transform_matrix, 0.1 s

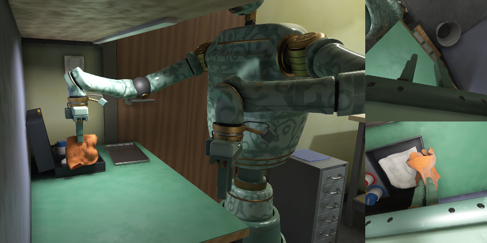R 582 -272 135, 0 1 -100, 5 100 1, 3. L 377 299 133, 1 0 -100, 80 60 1, 36. Base. Camera 764 761 404, -50 -84 -19, -86 50 3
right matrix: -0.999 0.051 0.001 0.582 0.051 0.999 0.007 -0.272 -0.001 0.007 -1.000 0.135; gripper: 0.003
left matrix: -0.604 0.797 0.008 0.377 0.797 0.604 0.000 0.299 -0.005 0.007 -1.000 0.133; gripper: 0.036
base: 0.000 0.000 0.000

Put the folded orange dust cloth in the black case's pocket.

right matrix: -0.999 0.053 0.004 0.581 0.053 0.999 0.008 -0.285 -0.004 0.008 -1.000 0.117; gripper: 0.000
